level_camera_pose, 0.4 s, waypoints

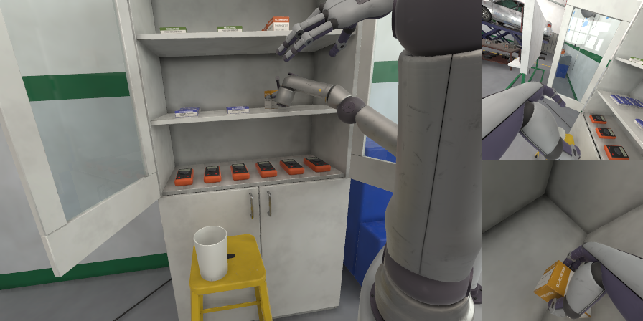R 169 24 1261, -54 8 84, 84 0 54, 49, tips 17 15 137, 25 81 138, 6 82 138, -15 82 134. L 174 -85 552, -25 62 74, 95 0 32, 103, tips 17 -4 137, 27 -98 138, 5 -149 125, -21 -147 116. Camera 1264, -2 28 96, 100 5 0
R542506565446508584584500554049t500500500i500500500m500500500r500500500 L544479388475562574595500532103t500500500i500500500m500500500r500500500

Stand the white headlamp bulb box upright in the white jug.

R543503564446508584584499554036t501514498i499492499m500497499r500498500 L541480388475562574595500532105t500499500m500492496r500493495
